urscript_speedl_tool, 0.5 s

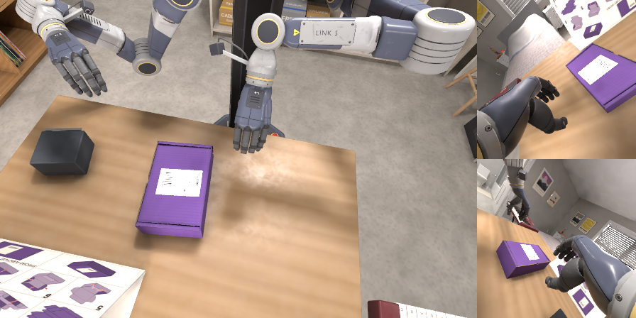R -320 484 478, 37 82 -44, 52 -58 -63, 50, tips 15 14 124, 21 79 126, 4 79 126, -13 80 122, -28 82 110. L 38 530 376, -3 100 -1, 18 2 98, 50, tips 15 -15 124, 21 -79 125, 4 -79 125, -13 -80 121, -28 -81 110. Base. Camera 1475, 5 86 50, 100 -5 0

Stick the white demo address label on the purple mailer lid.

speedl(in_tool([0.001, 0.000, -0.001, 0.00, 0.00, 0.00]), a=5) # right
rq_move(123) # right
set_thumb([0.000, 0.000, 0.000]) # right
set_index([0.000, 0.000, 0.000]) # right
set_middle([0.000, 0.000, 0.000]) # right
set_ring([0.000, 0.000, 0.000]) # right
set_little([0.000, 0.000, 0.000]) # right
speedl(in_tool([-0.174, 0.065, -0.038, 0.15, -0.04, 0.18]), a=5) # left
rq_move(123) # left
set_thumb([0.000, 0.000, 0.000]) # left
set_index([0.000, 0.000, 0.000]) # left
set_middle([0.000, 0.000, 0.000]) # left
set_ring([0.000, 0.000, 0.000]) # left
set_little([0.000, 0.000, 0.000]) # left
set_base([0.000, 0.000, 0.000])
